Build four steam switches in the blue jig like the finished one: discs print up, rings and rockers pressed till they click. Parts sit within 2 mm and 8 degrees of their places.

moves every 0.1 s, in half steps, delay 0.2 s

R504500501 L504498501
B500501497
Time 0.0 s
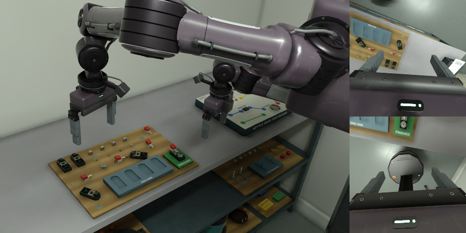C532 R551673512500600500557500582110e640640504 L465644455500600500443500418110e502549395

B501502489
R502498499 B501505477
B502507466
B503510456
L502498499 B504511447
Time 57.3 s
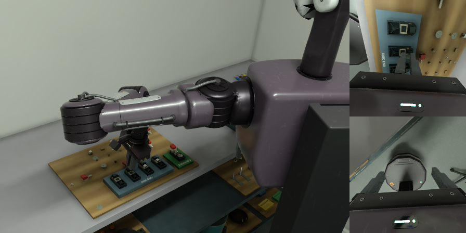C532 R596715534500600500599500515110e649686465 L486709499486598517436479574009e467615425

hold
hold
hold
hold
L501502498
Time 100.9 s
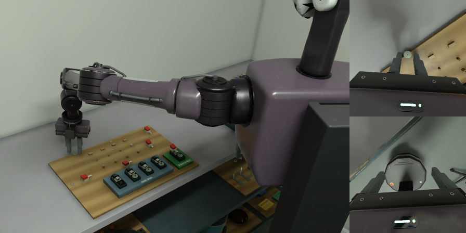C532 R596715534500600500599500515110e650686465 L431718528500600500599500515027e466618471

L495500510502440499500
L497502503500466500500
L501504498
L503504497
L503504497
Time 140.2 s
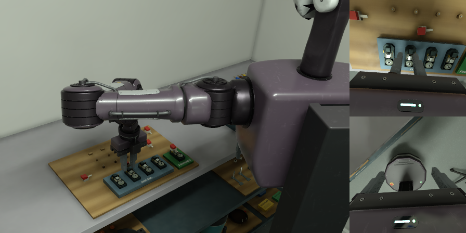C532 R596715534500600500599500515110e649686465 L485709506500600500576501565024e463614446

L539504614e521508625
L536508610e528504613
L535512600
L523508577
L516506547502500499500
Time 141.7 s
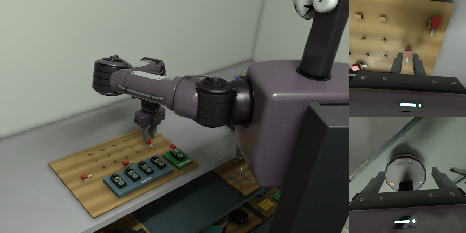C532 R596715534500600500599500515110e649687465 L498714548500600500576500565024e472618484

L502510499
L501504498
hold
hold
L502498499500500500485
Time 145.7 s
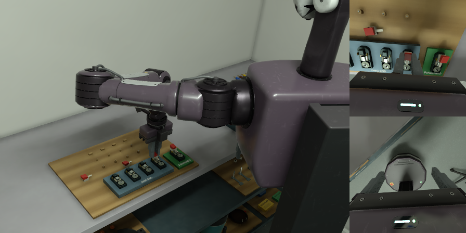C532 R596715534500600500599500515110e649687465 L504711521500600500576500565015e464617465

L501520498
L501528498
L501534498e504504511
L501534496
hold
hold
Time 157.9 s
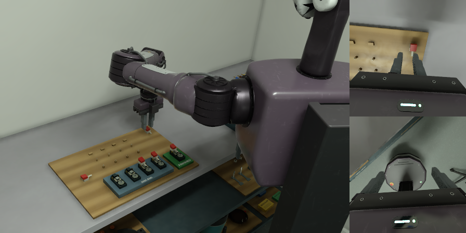C532 R596715534500600500599500515110e649687465 L495712568500600499576500565023e484617501

hold
hold
hold
hold
L503506497
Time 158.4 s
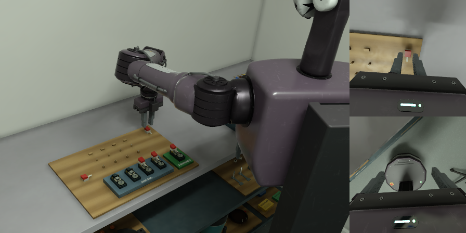C532 R596715534500600500599500515110e650686465 L495713571500600500576500565023e485617502

L505514494
L505518494
L503516497
L502510499
L501504498
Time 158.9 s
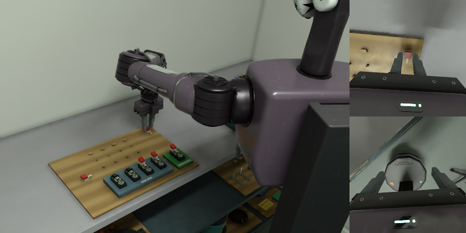C532 R596715534500600500599500515110e649686465 L495716570500600500576500565023e485619502

L501500498
L501500498500500500486
hold
hold
hold
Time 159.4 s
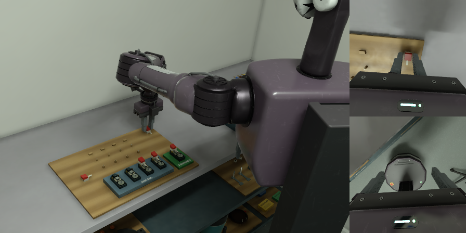C532 R596715534500600500599500515110e649686465 L495718570500600500576500565022e486620502

hold
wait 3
L501490498
L502482493
L498470471
L491462442
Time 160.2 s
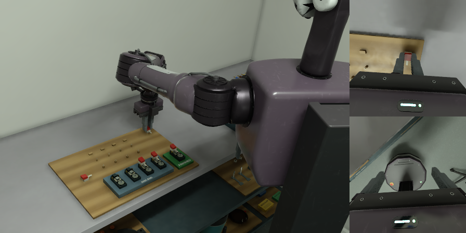C532 R596715534500600500599500515110e649686465 L495716570500600500576500565015e485619502

L484464407
L480472381
L479476370
L479478370
L480478372
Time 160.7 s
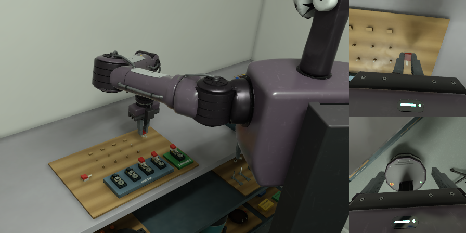C532 R596715534500600500599500515110e649686465 L490708544500600501576500565015e468615478

L480478372
L479486375
L481496384
L486504412
L492508440
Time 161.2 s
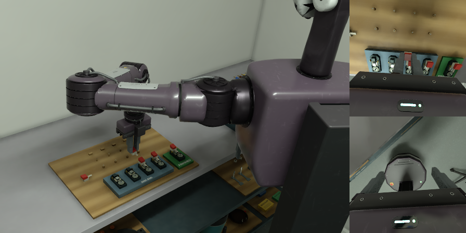C532 R596715534500600500599500515110e649686465 L484704508500600500576500565015e463613444

L497516470
L500522492
L502516499
L502504499
L501498498
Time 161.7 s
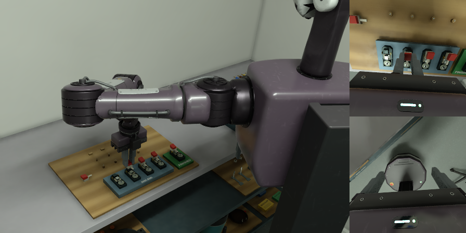C532 R596715534500600500599500515110e649686465 L483708503500600500576500565015e463612437

hold
hold
L502502499
L502504499
L501504498
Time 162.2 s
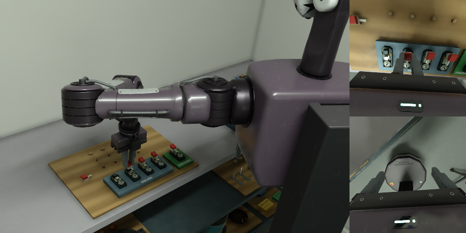C532 R596715534500600500599500515110e649686465 L483708503500600500576500565015e463612437

L501504498
L502506499
L502506499
L501506498
L501504498
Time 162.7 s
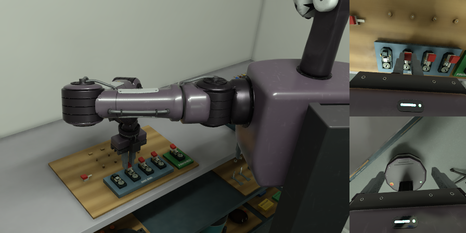C532 R596715534500600500599500515110e649686465 L483710503500600500576500565015e463612438

L501504498
hold
hold
L501512498
L501520498
L501528498
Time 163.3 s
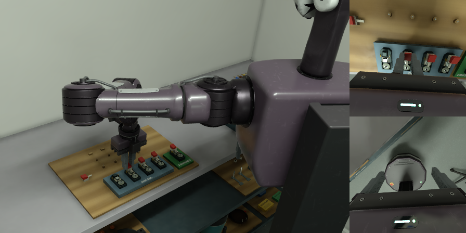C532 R596715534500600500599500515110e649686465 L483711503500600500576500565015e463612438

L501532498
L501532498
hold
hold
L501516498
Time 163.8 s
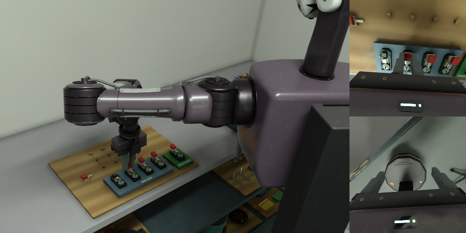C532 R596715534500600500599500515110e649686465 L483711503499600500576500565015e463612439

L501502498499500498510
L501500498499500498508
L503500497500500500500
hold
hold
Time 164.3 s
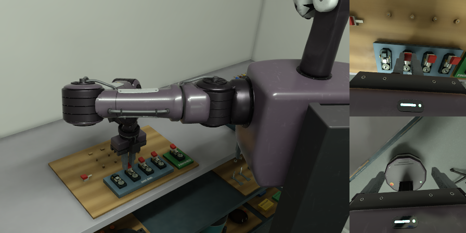C532 R596715534500600500599500515110e649686465 L483711503500600500576500565015e463612439

hold
L502498499
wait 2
L501474498
L499456498500496500500
L488468495500482500500
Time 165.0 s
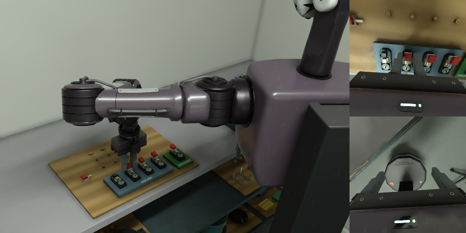C532 R596715534500600500599500515110e649686465 L483709503500600500576500565023e463612438

L474490491500464500500e504504486
L454504487500440500500e504506478
Re499498502 L440508483500422500500e505504475
L435508480500416500500
L434510482501414502500
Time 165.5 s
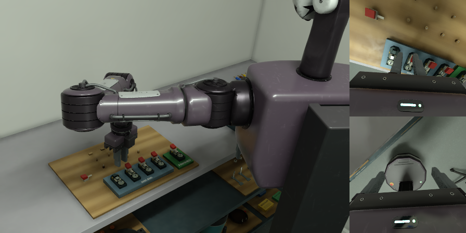C532 R596715534500600500599500515110e649687465 L473706500500600500541500591023e465612432

L436514482501414502500
L437512484501416502500
L436514482500418500500
L443514484500424500500
L459510488500444500500
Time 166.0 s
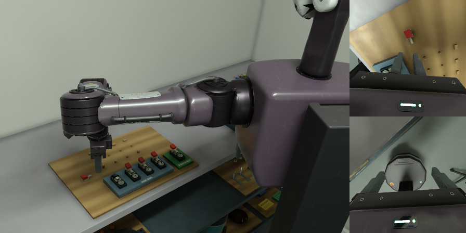C532 R596715534500600500599500515110e649686465 L455710496500600500463500593023e465612429

L474506491501464502500
L488502493501480502500
L495500497500492500500
L499500498500498500500e501506504
Le502508501
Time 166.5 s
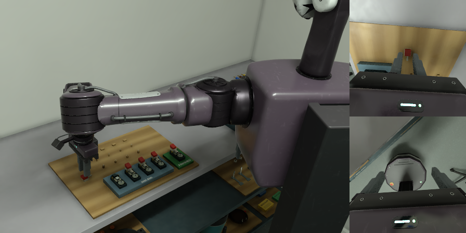C532 R596715534500600500599500515110e649686465 L447712494500600500435500576023e465612429

hold
L502496499
hold
L504506499500498500500
L505516496500496500500
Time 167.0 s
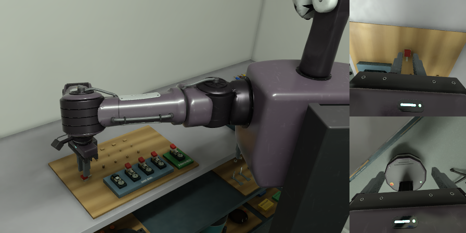C532 R596715534500600500599500515110e649687465 L447712494500600500435500576023e465613429

L503518497
L501516498
L502510499
L502504499
hold
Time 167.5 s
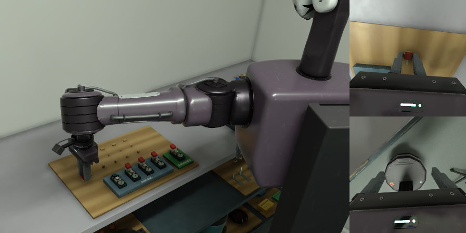C532 R596715534500600500599500515110e649687465 L448717493500600500434500575023e465613430

hold
L502498499500498500486
hold
hold
hold
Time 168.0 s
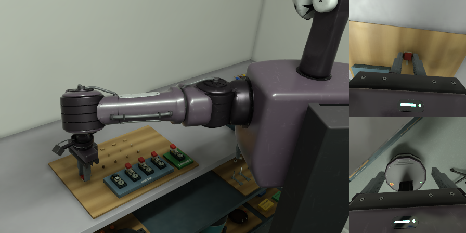C532 R596715534500600500599500515110e649687465 L448717493500600500433500574023e465613431

hold
hold
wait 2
L504490499
L504482499501504502500
L512472498501520502500
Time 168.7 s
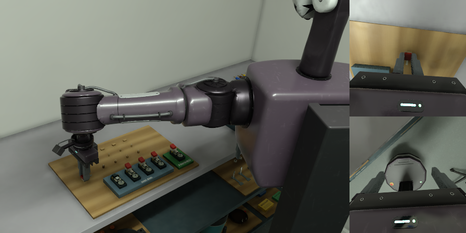C532 R596715534500600500599500515110e649687465 L448717493500600500433500574015e465613430

L522466497500538500500
L535462498500560500500
L546462499500578500500
L547476498500586500500
Re499498502 L547492498500586500500e501504496
